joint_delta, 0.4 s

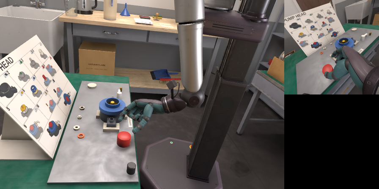R joints -67 93 16 88 61 -75 57, 299 426 78, 48 63 -62, 80 -61 0, 40, tips 15 9 124, 15 85 125, 6 44 74, -10 40 66, -21 39 60. Torso joints 881. Camera 198 975 512, 11 -87 -49, -97 -19 12

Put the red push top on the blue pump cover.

R484516452523389503559501t500500500i500500500m500500500r500500500l500500501
